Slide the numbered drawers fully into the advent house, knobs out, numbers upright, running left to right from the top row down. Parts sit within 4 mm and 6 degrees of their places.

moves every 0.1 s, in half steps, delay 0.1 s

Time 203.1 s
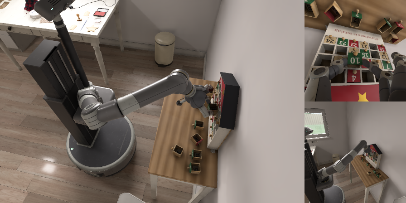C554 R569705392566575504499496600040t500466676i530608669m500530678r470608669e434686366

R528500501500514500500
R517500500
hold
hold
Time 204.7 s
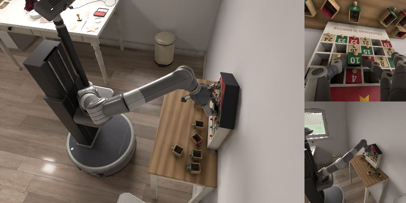C554 R575706393566575498508496600051t500461676i530608669m500535678r470608669e438684370

R467500503494490502500i500511493r500511493
R464502511495488504500i500512491r500512492
R477502525497490503500i500510492r500510492
R496500537i500507494r500506494e506498504
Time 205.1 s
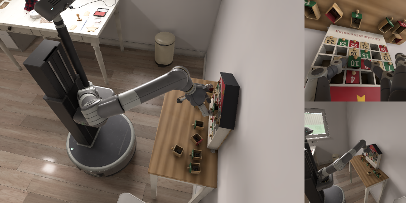C554 R568706394565576500501499600051t500461676i530617663m500536678r470617663e433683368

R507500538r500504496
R515500529r500503497
R526500512i500501499
R533500497
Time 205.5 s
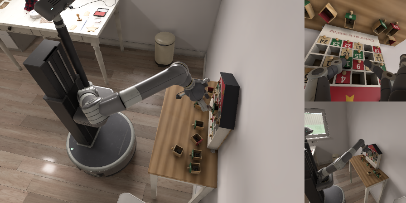C554 R569706401564577501499500600051t500462676i530624658m500536678r470623658e435682370

R531502493r500501500
R524502496
R514500497
hold
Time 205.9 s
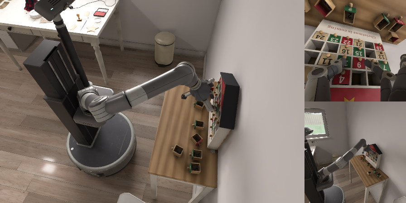C554 R576706401564577501499500600051t500462676i530624657m500536678r470625656e441683373

R504500499
hold
R500500500t500498501
R490502501
R478504504
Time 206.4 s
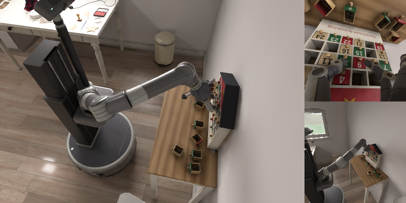C554 R576706401564577500500500600051t500462676i530624657m500536678r470625657e441683373

R470518500e474506475
R469538496502502499500t500501500e471514468
R471562485503504501500e468520463
R471578483503504501500e467524461
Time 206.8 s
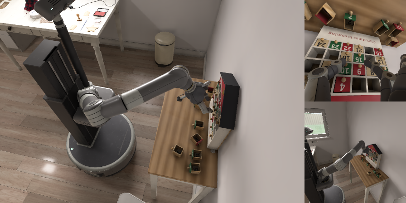C554 R569713400565576500501499600052t500461676i530624657m500536678r470625657e436684368

R470586481503504501500e467528461
R469586484503504501500e468530463
R471584485504504501500e471530466
R474578486504504501500e475528471
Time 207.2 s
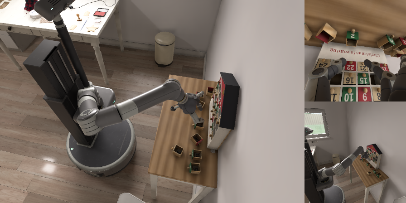C554 R563732396564577500504497600051t500462676i530624657m500536678r470625657e428690360

R479558488502504499500e482520479
R487534492
R494516496
hold
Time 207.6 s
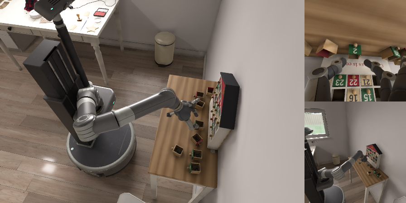C554 R559743394565576499506496600051t500462676i530624657m500536678r470625657e424694355

R500500500
hold
R500502500
R503514501
R504528501
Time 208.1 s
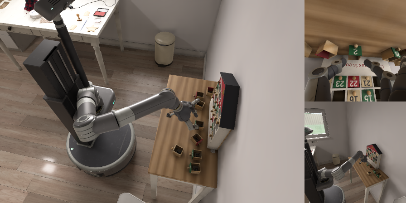C554 R559744394565576499506496600051t500462676i530624657m500536678r470625657e424695355

R502534499
R500532500t500505500m500495500
R500518500t500506500m500494500
R500508500t500506500
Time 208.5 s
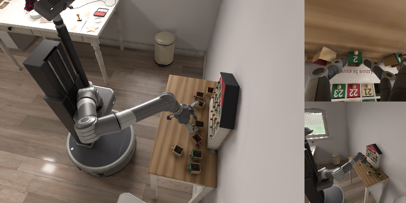C554 R559751394565576499506496600047t500463676i530624657m500534678r470625657e425697354

Rt500506500m500494500
Rt500502499m500497499
Rt500504499i500495504m500494498r500497503
Ri500493506r500494505
Rt500505499i500492506m500493499r500493506
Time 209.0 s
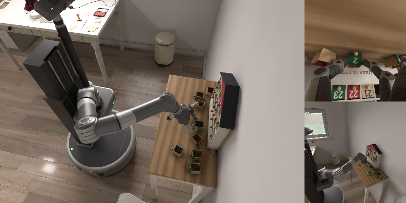C554 R559751394565576499506496600041t500467676i530622659m500531678r470623658e425697354

Ri500493506m500493499r500494505
R500498500i500493505r500494505
R500486500i500493505r500496503e503500501
R501468502e502494506
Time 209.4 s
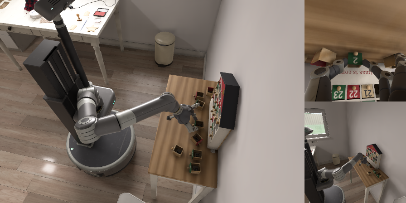C554 R559751394565576499506496600040t500467676i530613666m500531678r470616664e425697354

R501444504i500496503r500499500e500480513
R503424509e502472518
R507418525500498500500e509468524
R512418540e517466530
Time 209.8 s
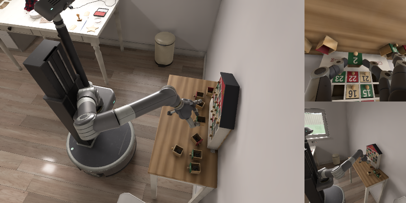C554 R560737395565576499506496600040t500467676i530609669m500531678r470609669e425693356

R515416548499496498500e520466533
R515416548499496496500e521468535
R515418548499496496500
R515418548499496498500
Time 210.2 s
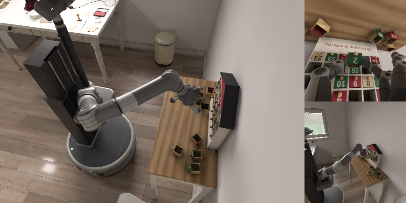C554 R563718406566575501503496600040t500467676i530608670m500531678r470609670e429686363

R515416548501496497500
R514418546501496497500e524476538
R514430540499496496500
R518444532499496498500
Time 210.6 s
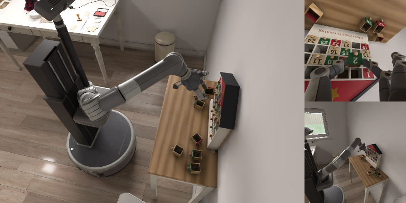C554 R566700416567574503500496600040t500467676i530608670m500531678r470609670e434679372

R521464516
R523484505
R515496499499500498500
hold
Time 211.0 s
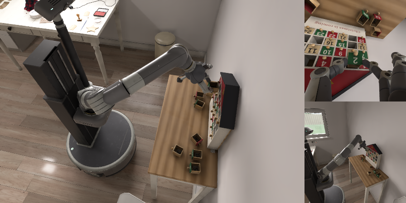C554 R571694420567574504498496600040t500467676i530608670m500531678r470609670e439677379

R499500498
hold
hold
hold
R503500497503498501500
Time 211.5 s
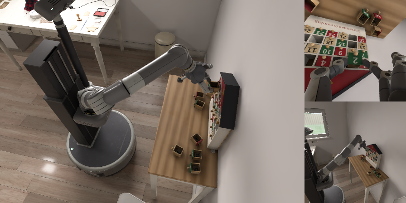C554 R571694419567574504498496600040t500467676i530608670m500531678r470609670e440677379

R507500495503498503500
R514502491
R516500490
R521500494500508500500
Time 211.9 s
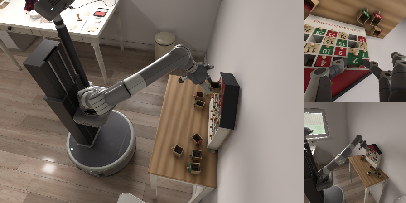C554 R572694418566575506497495600040t500467676i530608670m500531678r470609670e441678379

R525500504500514500500
R530502506498516501500
R529502498498514501500
R519500500499508498500
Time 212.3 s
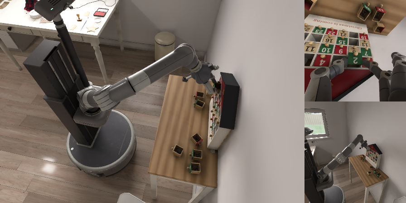C554 R578694418566575500506495600040t500467676i530608670m500531679r470609670e446677385

hold
hold
hold
Rt500503499m500495499r500505496
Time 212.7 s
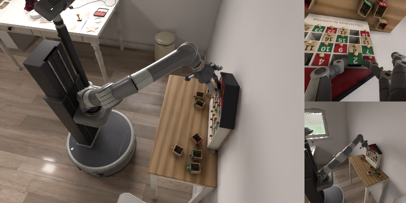C554 R580694418567575497509495599040t500467676i530608670m500531679r470609670e448677387

Rt500501500m500498500r500502499
Rt500499500m500501500r500501500
Rt500498500m500502500
Rt500496500m500503500
Rt500495500m500504500
Ri500508494r500508494
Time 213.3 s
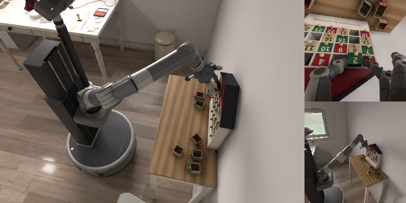C554 R580694418567575497509495599045t500465676i530608670m500533679r470608670e448677387

Ri500512491m500502499r500511491
Rt500499499i500513490r500509493
Ri500509493
R498500501i500506495r500512490
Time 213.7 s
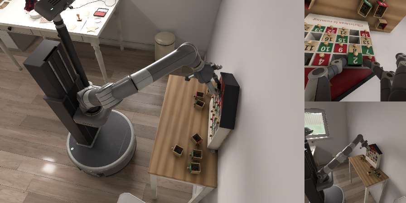C554 R580694418567575497509495599051t500461676i530618662m500536678r470613667e448677387

R486500503499496503500e495502491
R474500503495490504500e486500484
R469502507495486504500
R470502517495486504500
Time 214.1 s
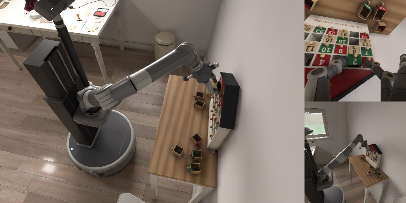C554 R577694418566575498506497600051t500461676i530624658m500536678r470622659e446677385

R485500535496492501500
R502500546498498501500
R520502533
R531502510
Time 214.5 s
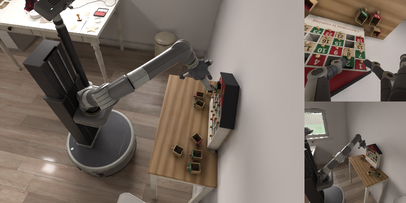C554 R574695425565576501499500600051t500461675i530624657m500536678r470623658e445675386

R533502497
R530502494
R518500496
hold
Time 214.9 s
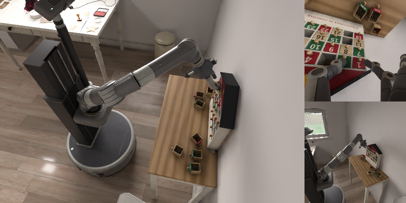C554 R581695426564577501499500600051t500461675i530624657m500536678r470623658e451677390

Rt500500501
hold
hold
R488502502t500499501e492502488
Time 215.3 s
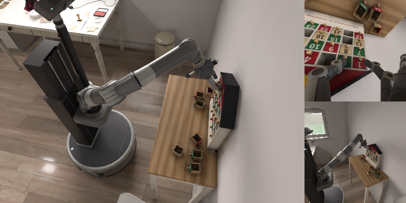C554 R581695426564577500500500600050t500462676i530624657m500536678r470623658e451677390

R474504499e479500478
R462512484500502500500
R456524467502504499500
R454536449504508499500t500500499
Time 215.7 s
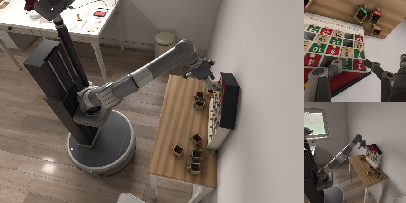C554 R576696425564576500500500600051t500461676i530624657m500536678r470623658e447676386

R450546433504510499500e437510438
R447548430504510499500e435514438
R448548427504512499500e435516443
R447548430502512499500e435516449
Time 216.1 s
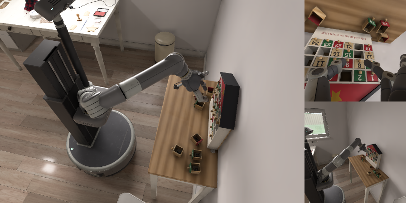C554 R565706411566575497507497600051t500462676i530624657m500536678r470623658e433678373

R450550431501512497500e435518455
R450550431503512497500e434520458
R449548429504510499500e435522462
R446548428502512499500e435524466
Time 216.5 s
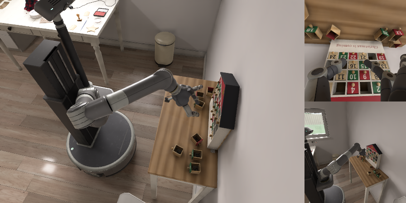C554 R554717395568573492517495598051t500461676i530624657m500536678r470623658e418682362

R449548429502512499500e435526468
R450548431502512499500e437526472
R450550431501512497500
R450550431501512497500
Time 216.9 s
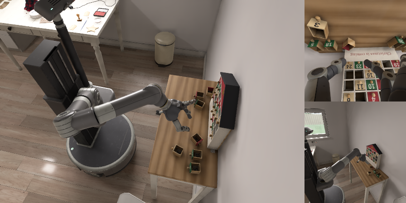C554 R542727379568572488525493597051t500461676i530624657m500536678r470623658e403688355

R449548429503512497500
R450546433503510497500e438536482
R454544436501510497500e444534486
R466534453502508499500e459522493
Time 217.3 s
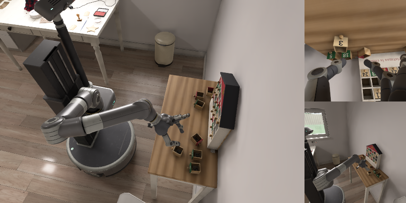C554 R531738363569571483533490594051t500461676i530624657m500536678r470623658e388695350

R477520472500506500500e475512496
R489510487
hold
hold
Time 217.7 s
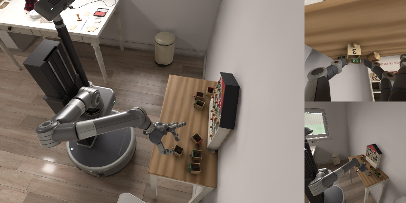C554 R525743356569570480537490592051t500461676i530624657m500536678r470623658e381699349

R500498500
hold
hold
R503514501
R504530501
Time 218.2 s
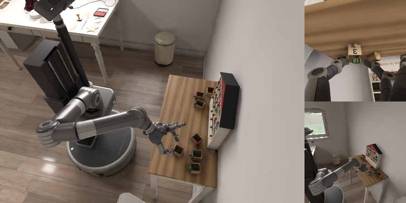C554 R525744356568570480537490592051t500461676i530624657m500536678r470623658e381699349

R504536499
R501532497t500504500m500496500
R501520502m500495500
R501508502t500504500
